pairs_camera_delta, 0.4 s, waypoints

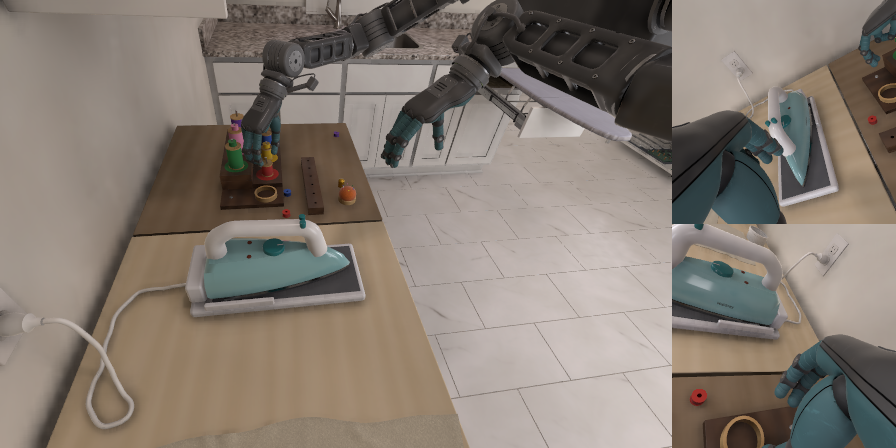R -172 -169 815, -6 74 67, -51 55 -66, 45, tips 16 17 124, 24 77 125, 6 77 125, -10 40 66. L 147 -140 626, -6 73 68, 91 -24 34, 96, tips 15 12 123, 21 -106 124, 4 -106 125, -13 -107 122. Base. Camera 567, 6 -73 -68

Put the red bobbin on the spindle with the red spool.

R: position x=+49 y=+110 z=+4 rotation rx=+0.7 ry=-0.2 rz=-0.4 grip=+1 thumb thumb_x=+0 thumb_y=+0 thumb_z=+0 middle middle_x=+0 middle_y=+0 middle_z=+0 ring ring_x=+0 ring_y=+0 ring_z=-1 | L: position x=+0 y=+0 z=+0 | base forward=+0 left=+0 turn_left=+0.0
